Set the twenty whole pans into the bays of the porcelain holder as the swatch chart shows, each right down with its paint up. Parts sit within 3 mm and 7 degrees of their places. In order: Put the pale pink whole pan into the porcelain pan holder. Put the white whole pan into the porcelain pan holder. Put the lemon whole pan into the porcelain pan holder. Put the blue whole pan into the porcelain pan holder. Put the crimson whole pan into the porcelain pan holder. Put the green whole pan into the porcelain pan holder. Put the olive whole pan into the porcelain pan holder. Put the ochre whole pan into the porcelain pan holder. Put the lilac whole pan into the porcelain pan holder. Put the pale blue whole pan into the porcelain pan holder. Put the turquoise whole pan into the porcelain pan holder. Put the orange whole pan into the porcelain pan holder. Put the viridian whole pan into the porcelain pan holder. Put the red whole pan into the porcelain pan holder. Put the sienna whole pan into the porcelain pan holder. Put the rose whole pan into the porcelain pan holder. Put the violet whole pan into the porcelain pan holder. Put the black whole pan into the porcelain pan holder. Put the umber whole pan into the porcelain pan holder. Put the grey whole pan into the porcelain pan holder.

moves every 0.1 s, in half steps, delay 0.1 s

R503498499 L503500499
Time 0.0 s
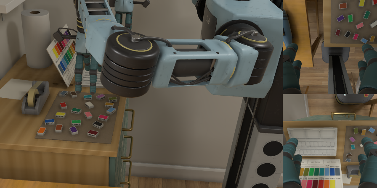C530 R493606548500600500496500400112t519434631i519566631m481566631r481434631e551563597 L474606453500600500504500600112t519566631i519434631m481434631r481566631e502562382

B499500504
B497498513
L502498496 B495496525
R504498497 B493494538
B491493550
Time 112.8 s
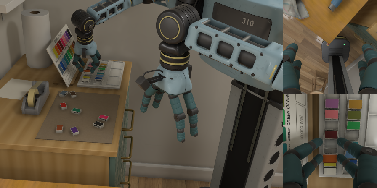C530 R457650561501595531600500498025t519479631i519520631m481521632r481479631e516574587 L524606407500600500441500581112t519566631i519434631m481434631r481566631e589562369

R504502502r500506498
Rm500494498
hold
hold
hold
hold
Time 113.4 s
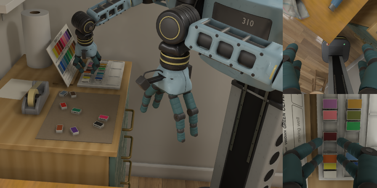C530 R457651562501595530600500497025t519479631i519520631m481521631r481479631e517574587 L524606407500600500441500581112t519566631i519434631m481434631r481566631e589562369

R504498497
Rm500494498
Rr500506499
Rr500507499
hold
Rm500494498
Rr500507498
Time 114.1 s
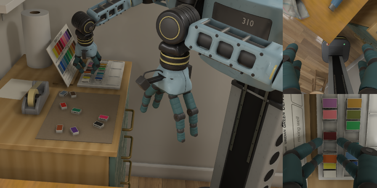C530 R457651561501595530600500497025t519479631i519520631m481521631r481479632e517574587 L524606407500600500441500581112t519566631i519434631m481434631r481566631e589562369

R503500499
R502504501502500501500m500493498
R502508501
R502512501
R502514501
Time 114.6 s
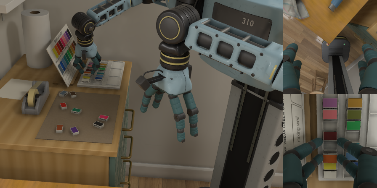C530 R457652562501595531600500497025t519479631i519520631m481521631r481479631e516574586 L524606407500600500441500581112t519566631i519434631m481434631r481566631e589562369

R502514501
R503510499
Rr500508497
hold
R503500499m500492499
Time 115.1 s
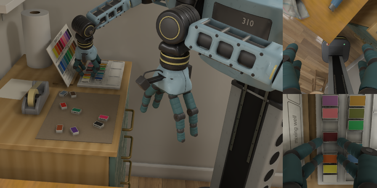C530 R457654562501595531600500497025t519479631i519520631m481521631r481479631e515574586 L524606407500600500441500581112t519566631i519434631m481434631r481566631e589562369

hold
hold
Rt500493500i500507500m500500499r500500498
Rm500501499r500498499
Rm500503499r500498499
